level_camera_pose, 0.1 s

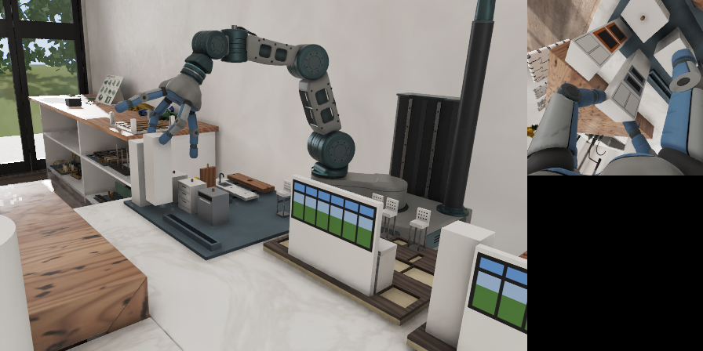R -249 199 1008, -44 82 -37, 65 0 -76, 45, tips 0 -33 156, 114 0 146, 0 31 157, -114 0 146. Base. Camera 404, 1 28 96, 100 -3 0
R438550502456582463565500424045t500500500i500500500m500500500r500500500 B500500500

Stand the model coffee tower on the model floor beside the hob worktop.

R442538500456582463565500424030t500526488i493500505m500462478r507500505
